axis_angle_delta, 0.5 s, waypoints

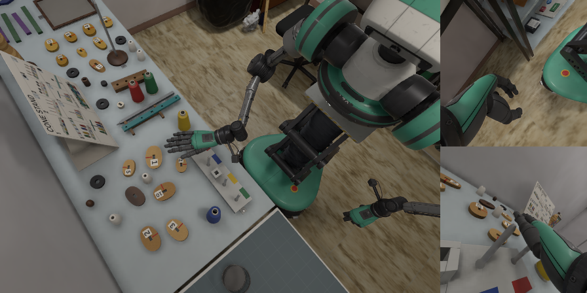R 561 -243 790, 41 -23 -88, 76 -45 47, 29, tips 55 104 74, 27 143 97, 4 153 102, -18 145 98, -40 123 85. L 117 364 625, -32 8 -94, -91 25 33, 30, tips 15 -24 124, 24 -69 125, 7 -69 126, -10 -40 66, -22 -39 59. Base. Camera 752 82 1698, -31 -28 -91, -78 62 7

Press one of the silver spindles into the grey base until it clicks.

right position: 0.0 0.0 -0.8; rotation: 0.13 0.84 0.53 1.0; gripper: 2.9; thumb: 0.1 0.0 0.1; index: 0.0 0.0 0.0; middle: 0.0 0.0 0.0; ring: 0.0 0.0 0.0; little: 0.0 0.0 0.0
left position: 0.1 0.0 0.0; rotation: 0.47 0.88 0.04 0.1; gripper: 3.1; thumb: 0.0 0.0 0.0; index: 0.0 0.0 0.0; middle: 0.0 0.0 0.0; ring: 0.0 0.0 0.0; little: 0.0 0.0 0.0
base: 0.0 0.1 0.0
